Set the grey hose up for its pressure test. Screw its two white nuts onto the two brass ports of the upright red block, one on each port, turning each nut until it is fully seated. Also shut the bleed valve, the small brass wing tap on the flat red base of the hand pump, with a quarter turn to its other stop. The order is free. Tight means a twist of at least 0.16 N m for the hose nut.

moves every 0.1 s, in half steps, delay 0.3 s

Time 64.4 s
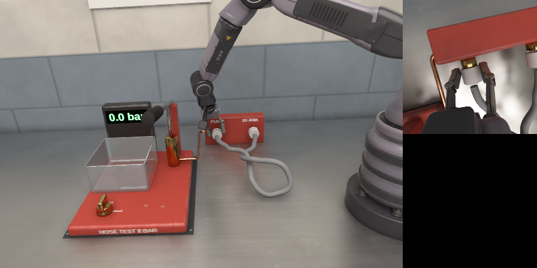C525 R504598468518590539598480499033

R508482499
R510484500501502496490
R510486502
R508490501
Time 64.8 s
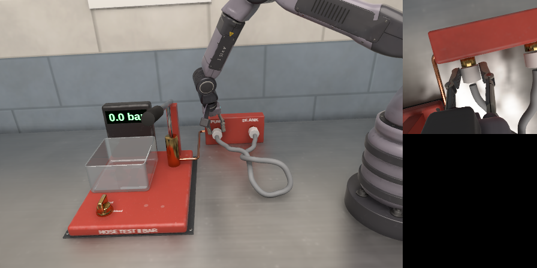C525 R504596468515591539599484500032

R504496501500500498488
R498504502
R494508501
R492514501500500498510
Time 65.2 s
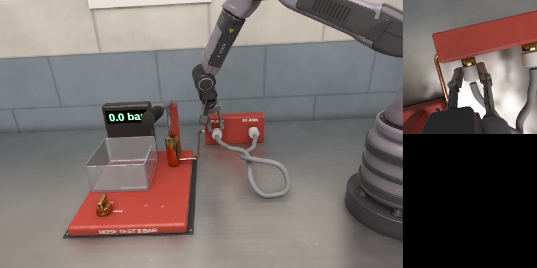C525 R504594468515591539599484500024

R492522501
R500530502498500500508
R504534501
R504534499
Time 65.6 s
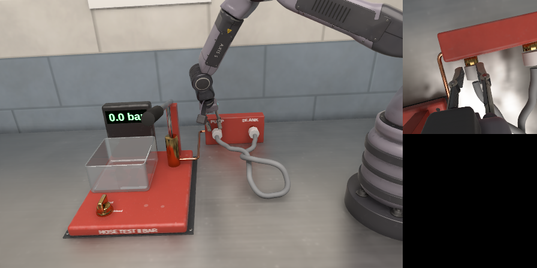C525 R502593468516590540598482500026

hold
R501532494
hold
hold
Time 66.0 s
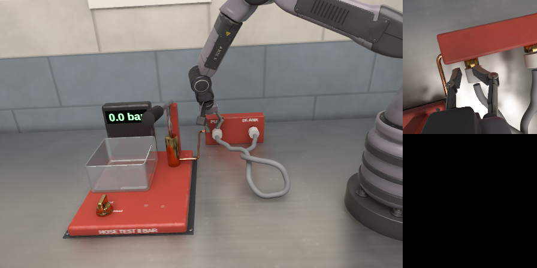C525 R502594469517590540598481500029

hold
hold
R504504499500500500507
hold
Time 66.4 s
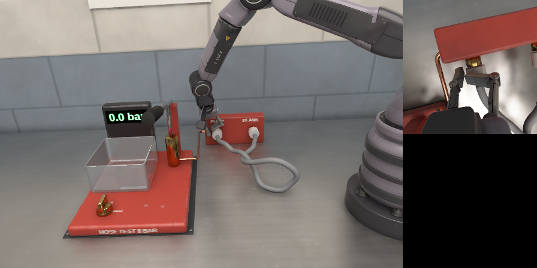C525 R502598469516591539598482500021

hold
R509486497500500498511
R511470498
R504460501500500500500
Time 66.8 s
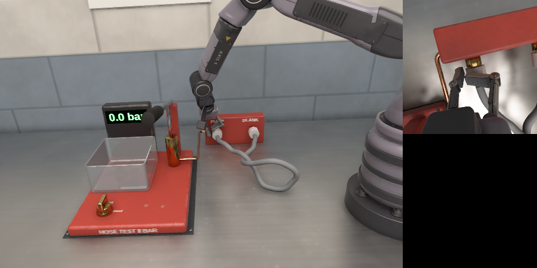C525 R502598469516591539599483500021

R496464501
R496478499
hold
R500498500
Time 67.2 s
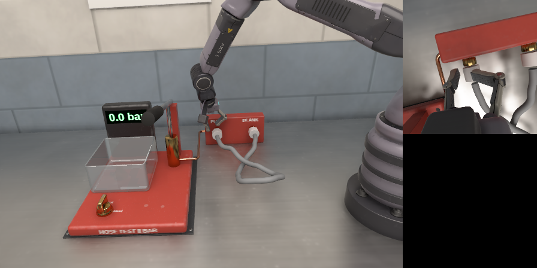C525 R503592468516591539598482500038

hold
hold
hold
R502512498500500500497
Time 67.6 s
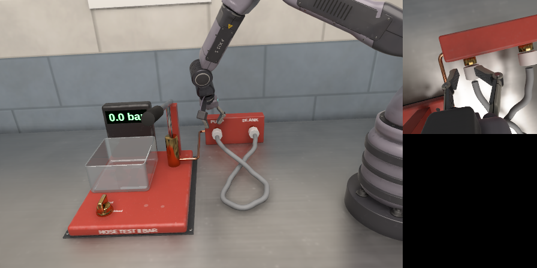C525 R503590468516591539598482500040

R504524499500500500492
R506532499
R506530499500500500494
R506522499
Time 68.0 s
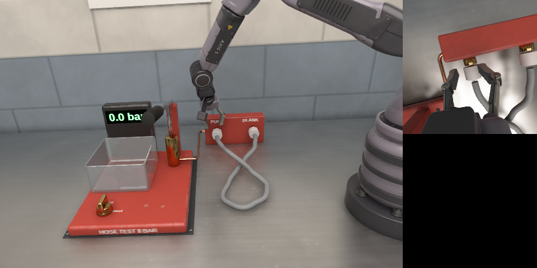C525 R503592468516591539598482500039

R506520499500500502493
R506510501
R510504502
R510496502
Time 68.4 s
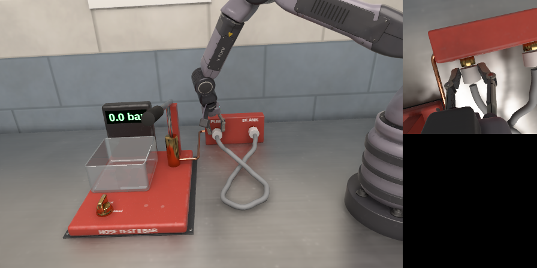C525 R504596468517590539598482500034

R508490501
R508488499
R510488500501502496492
R510490502
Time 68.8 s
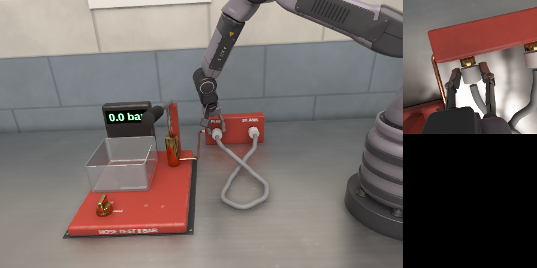C525 R504596468515591539599484500032

R506494501498500498485
R502500500
R496508499501502496505
R494512501
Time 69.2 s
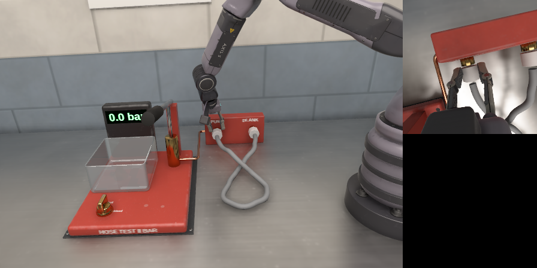C525 R504593468515591539599484500025

R492518501500500498516
R494520499
R498520500
R500522500498500502495
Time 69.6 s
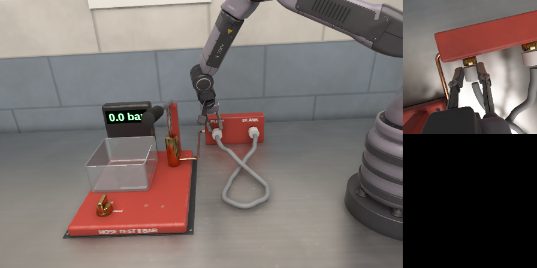C525 R503594468517590539598482499026

R502524498
R508512499
R510496500
R510488502
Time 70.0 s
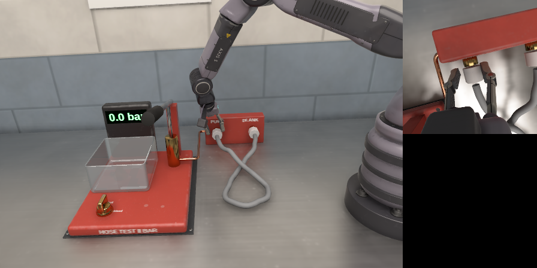C525 R503596468518590539598481499035

R508482501
R510482502
R510484500500500498492
R510488500
